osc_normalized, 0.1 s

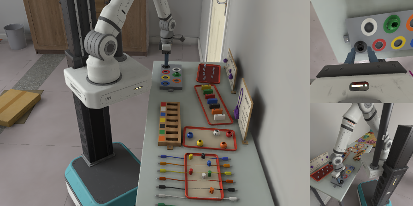R -63 453 54, 1 0 -100, 77 -63 1, 37. Base. Camera 1222 -523 846, -68 47 -56, 57 82 0

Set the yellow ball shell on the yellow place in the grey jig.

[0.100, -0.043, 0.066, 0.001, 0.000, 0.011, 0.33, 0.000, 0.000, 0.000]
